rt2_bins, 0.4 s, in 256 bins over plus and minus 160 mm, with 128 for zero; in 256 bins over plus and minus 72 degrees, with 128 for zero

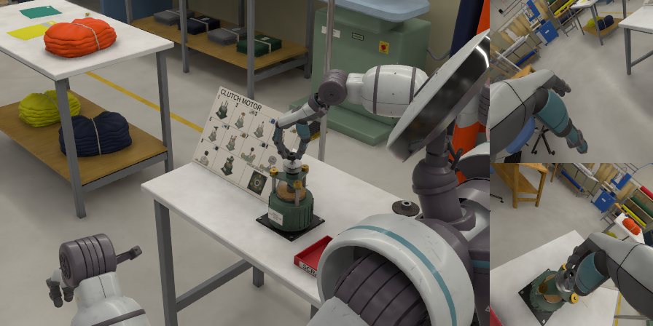R 789 -379 1020, -2 0 -100, 93 37 -2, 21, tips 22 36 153, 34 76 155, 9 79 154. L 635 435 1000, 0 0 -100, -100 0 0, 119, tips 21 14 152, 30 -130 154, 6 -130 154. Base. Camera -319 856 1924, 63 -60 -49, -69 -73 0

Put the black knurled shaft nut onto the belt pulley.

0 130 126 128 128 128 128 243 127 123 130 128 130 129 128 130 129 128 128 128 128 128 128 0 128 128 128 128 128 128 128 128 128 128 128 128
